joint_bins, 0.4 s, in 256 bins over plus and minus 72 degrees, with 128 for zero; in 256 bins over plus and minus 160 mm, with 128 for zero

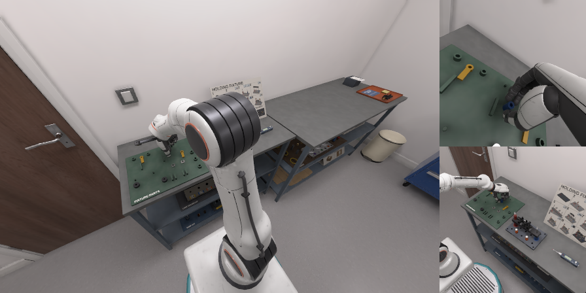R joints -11 14 112 -32 24 31, 663 108 45, -1 0 -100, 100 -7 -1, 21, tips 22 45 177, 33 87 179, 9 88 178, -14 57 93, -30 56 84. Torso joints 438. Base. Head -28 45. Camera 13 118 657, 63 -34 -70, -47 -88 0

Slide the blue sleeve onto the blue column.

128 128 128 128 128 128 14 128 132 128 128 123 128 128 122 128 128 128 128 128 128 128 128 128 128 128 128 128
